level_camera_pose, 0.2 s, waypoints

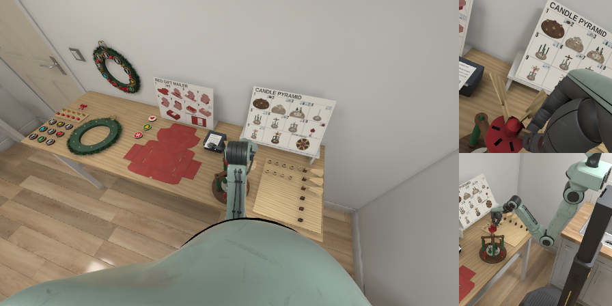R 40 652 449, -13 99 7, 50 1 87, 0, tips 20 47 148, 23 65 150, 8 54 76, -13 51 68. Base. Camera 936, 0 80 60, 100 0 0
R510663362487599507550501587000t500500500i500500500m500500500r500500500 B500500500

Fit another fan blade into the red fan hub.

R510663363485599505541501591000t502509497i501490496r500499501
